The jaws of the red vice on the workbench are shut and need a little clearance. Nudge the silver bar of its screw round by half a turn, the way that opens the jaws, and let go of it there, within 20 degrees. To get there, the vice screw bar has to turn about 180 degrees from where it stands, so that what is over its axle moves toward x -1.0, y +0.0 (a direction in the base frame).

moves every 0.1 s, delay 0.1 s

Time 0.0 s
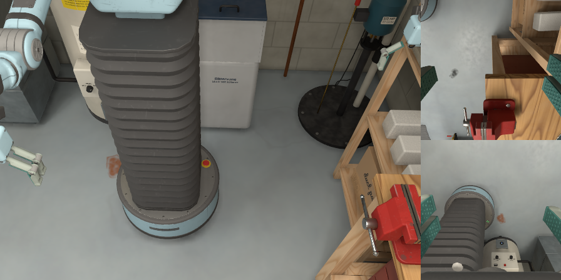C553 R392672358500600500400500503120e394633415 L626665437500600500600500497120e573605466

hold
L499501500500502500500
L497504499500508501500
L493509497500518501500
L488515492499530502500
L482519483497542501500
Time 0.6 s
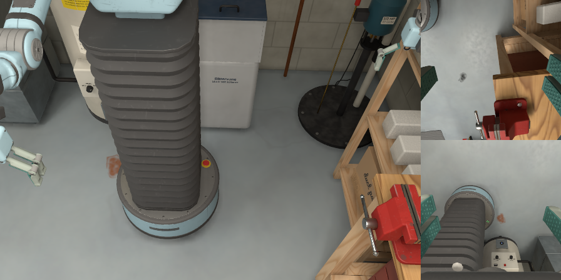C553 R392672358500600500400500503120e394633415 L624668435499600500598501479120e574606467

L477519473494555499500
L473514457490565495500e504523514
Re501500500 L470505442487571489500e502526508
R499500500e499500500 L467490427484574481500e500528502
L464471416480575473500e497528494
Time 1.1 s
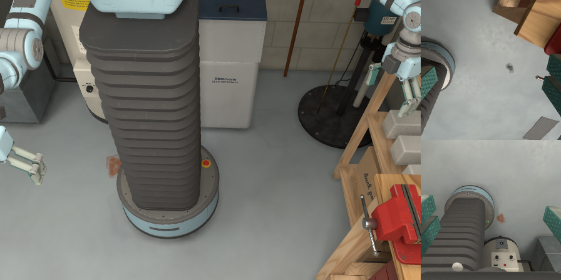C553 R392672358500600500400500503120e394633415 L610675415503599486525486404120e575614473

L463451413478570467500
L462435418476562462500
L463425429476551460500
L466424445478540463500
L472433462481528469500
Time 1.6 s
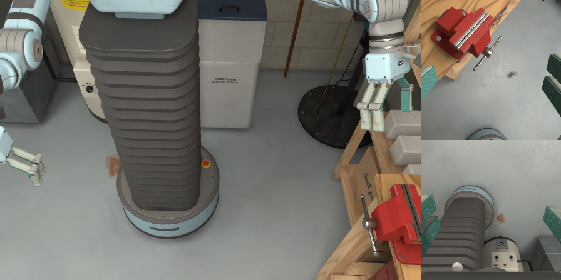C553 R392672357500600500400500503120e394633415 L591645376521576439415483449120e573627466

L481453478486517479500
L490474489491509489500
L497491496
L500499498
hold
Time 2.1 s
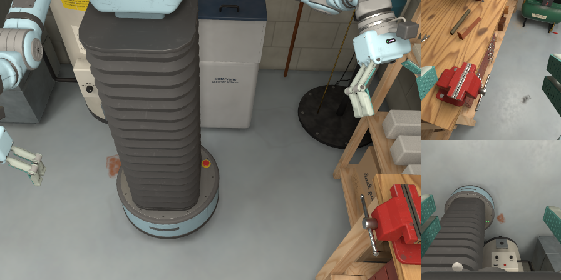C553 R392672358500600500400500503120e394633415 L584628368524559423404500471120e572628462

hold
R499501500 L500501500
R499503500e500504500 L500503501e501502502
R500507501e500508500 L500507501e501507501
R500512501e500513500 L500512501e500513500
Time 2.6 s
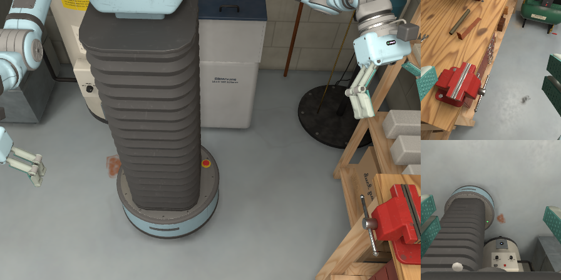C553 R392673357500600500400500503120e394634415 L584629368523559423404500471120e572629462

R500516500e500517500 L500516500e500518500
R500520500e500520500 L500521500e500520501
R500524500e500523500 L499524500e501520503
R500525500e500523500 L499524501e501519504
R500523500e500522500 L500523501e501520503
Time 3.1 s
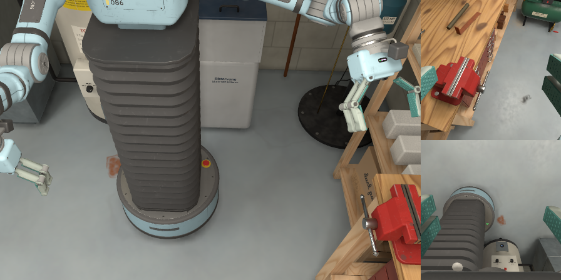C553 R392684358500600500400500503120e394643415 L584640368523559423404500471120e572637463

R500521500e500521500 L500521501e500521500
R500520500e500522500 L500521500e500522499
R500521500e500522500 L500521500e500521500
R500520500e500521500 L500519500e500521500
R500522501e500522500 L500521501e500521500
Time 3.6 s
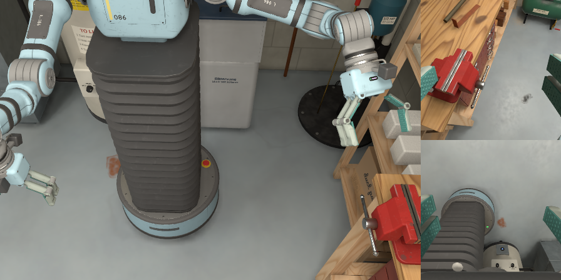C553 R392695357500600500400500503120e394655415 L584652368523559423404499471120e572648464

R500519500e500521500 L500520501e500522499
R499523500e500523500 L500523500e500522501
R499523500e500523500 L500523500e500522501
R500520500e500521500 L500520500e500521500
R500519500e500520500 L499519500e500521499
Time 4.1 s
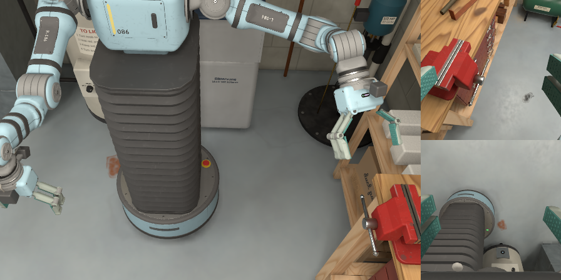C553 R392707358500600500400500503120e394666415 L584663368523559423404499471120e572660464

R500519501e500520500 L499518500e500520499
R500518501e500519500 L500518501e500519500
R500521500e500521500 L500521501e500521501
R500521500e500521500 L500521500e500522500
R500522500e500522500 L500522500e500521500
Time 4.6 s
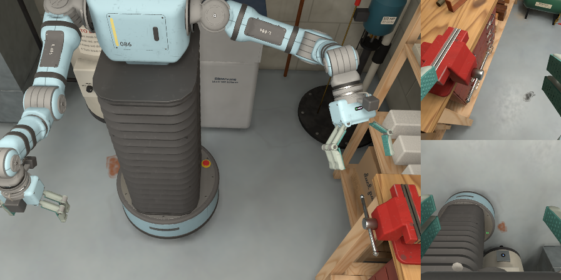C553 R392718358500600500400500503120e394677415 L584674368523559423404500471120e572670464

R500521500e500521500 L500521500e500520501
R500521500e500521500 L499521500e500521500
R500519500e500520500 L499519500e500521500
R499519500e500520500 L500518500e500520499
R499519500e500520500 L500519500e500519500
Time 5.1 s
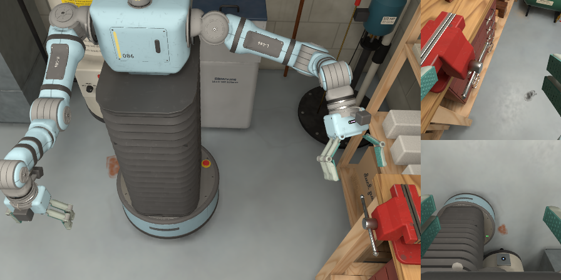C553 R392728358500600500400500503120e394688415 L584685368523559423404500471120e572681464

R500519500e500520500 L500519500e500520500
R500520501e500520500 L500520501e500520501
R500519500e500520500 L500519501e500520500
R500517500e500519499 L500517500e499522497
R500513500e500517499 L500513500e498522495
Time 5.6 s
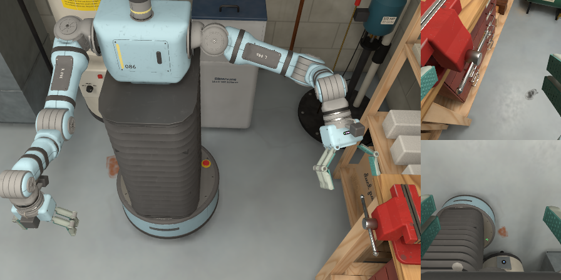C553 R392739358500600500400500503120e394700415 L584696368523559423404499471120e572694463

R500509500e500512499 L499509500e499515497
R500505500 L499505500e500507499
hold
hold
hold
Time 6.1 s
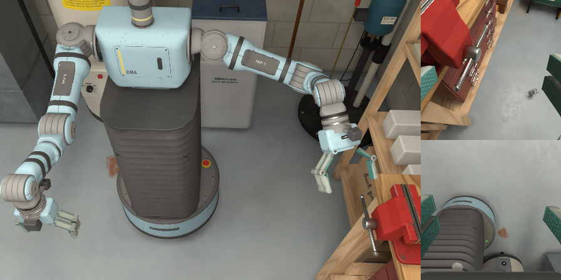C553 R392742357500600500400500503120e394703414 L584698368523559423404500471120e572698462

hold
L500502496500499499460
L500504491499497499460
L499508484498493499460
L498512477498490498460
L498515471497488497460
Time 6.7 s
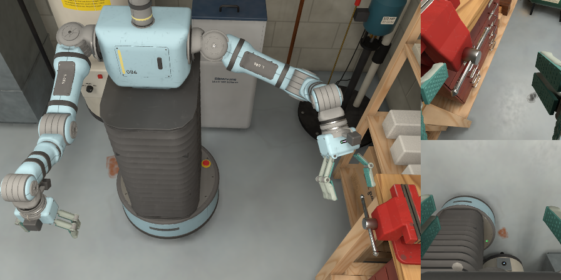C553 R392742358500600500400500503120e394703415 L584700365527558423406500467092e568703456

L498517468497487497460
L499519468496485497460
L500522468496484497463
L503526469495483496500
L506529471495483496500
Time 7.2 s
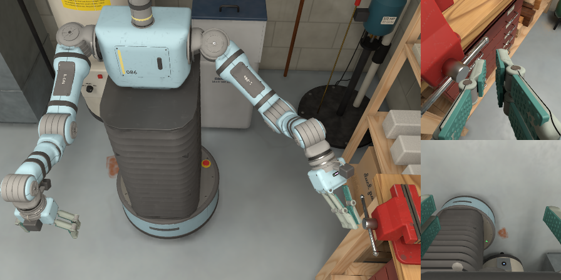C553 R392742357500600500400500503120e394703415 L584709348547553429416501445004e550716436

L509529477496484496500
L512528482496484496500
L513523489496484496500
L513519494496485496500
L514516498497490497500
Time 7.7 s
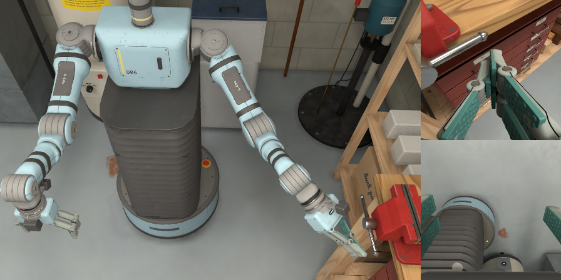C553 R392742357500600500400500503120e394703415 L590723337569545443436501423000e534716424

L516515500498495499500
L518507501499497500500
L518498501
L512488499500498500500
L505481499500497500500
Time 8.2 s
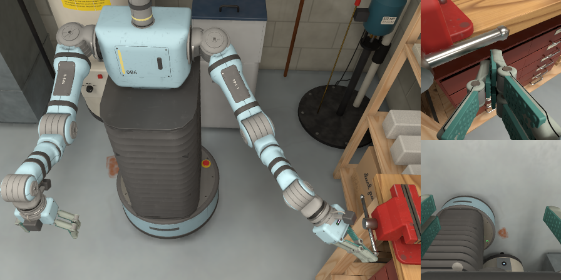C553 R392742357500600500400500503120e394703415 L598728336575542450445500417000e533710421

L501477499500496500500
L499473500500497500500
L498470503500497501500
L498469506500496501500
L499471513500495501500
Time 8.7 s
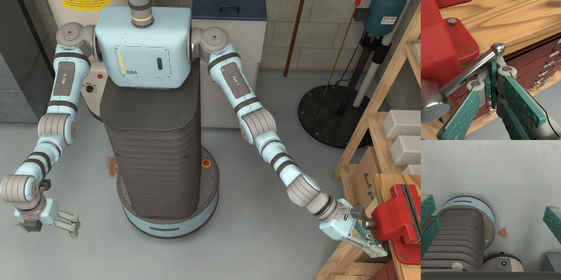C553 R392742357500600500400500503120e394703415 L599717336578543454449500414000e532702418

R499500501 L499475521501494501500
L501479527501494501500
L502483532501493501500
L503486534500493501500
L503489534500494501500
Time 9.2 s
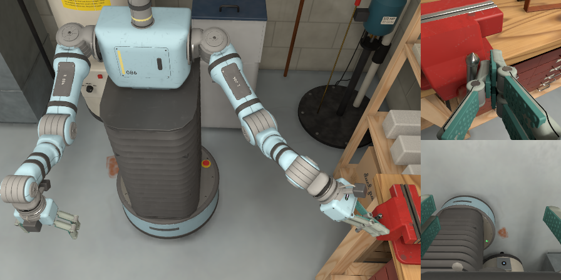C553 R392742357500600500400500503120e394703415 L598706345581545462457500410000e534705419

L503494535501494501500
L503501535501493501500
L503510533501493501500
L502518529501493502500
L501519521501494502500
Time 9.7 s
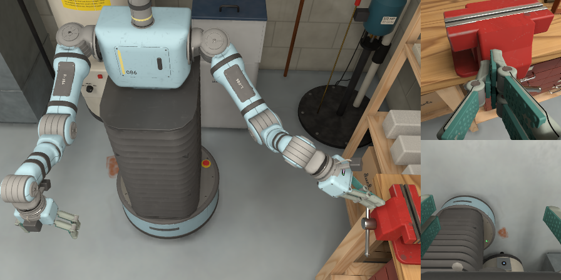C553 R392742357500600500400500503120e394703415 L599704362584546471467499406000e540713426

L501516515501495501500
R500500500 L501509508
L500504503
hold
hold
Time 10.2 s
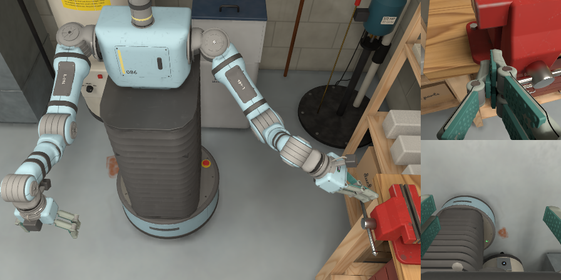C553 R392742358500600500400500503120e394703415 L599710369585548476473500404000e542718431

L491495503501500500540
L481490505501500500540
L472484507500500500540
L467480509500500500540
L466480509500500500540
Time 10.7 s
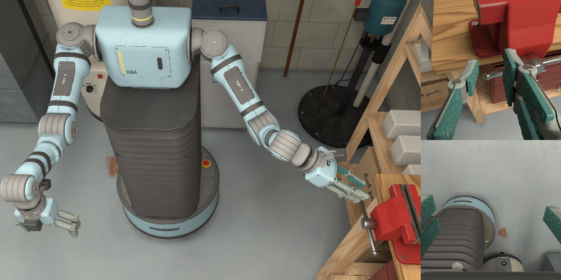C553 R392742358500600500400500503120e394703415 L590706371584548476473500404041e539719429

L470482509500499500540
L478487507500499500540
L485491504500499500536
L492496502
hold
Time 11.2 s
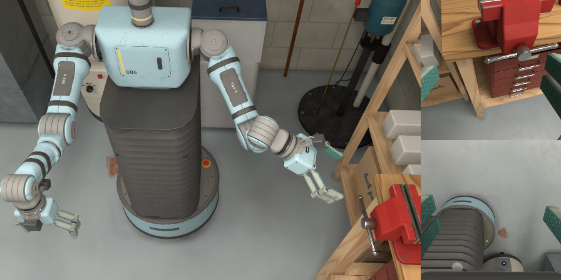C553 R392742358500600500400500503120e394703415 L578699374585548476473500404120e531719424

hold
hold
hold
L500499500
hold
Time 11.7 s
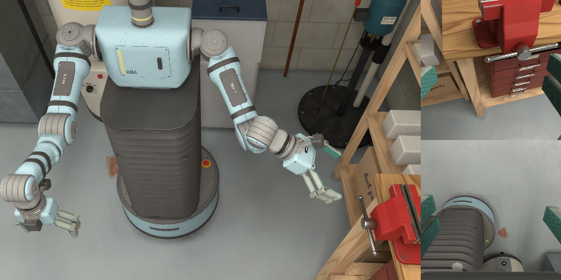C553 R392742358500600500400500503120e394703415 L578699374585548477473500404120e530719424

hold
hold
hold
hold
hold
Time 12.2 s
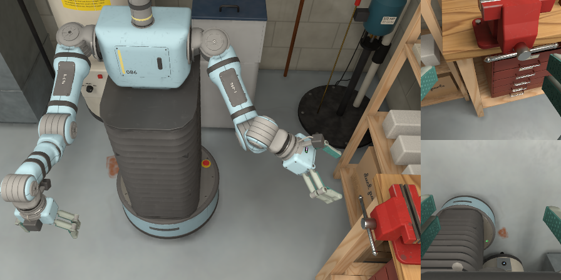C553 R392742358500600500400500503120e394703415 L578698374585548477473500404120e530719424

done
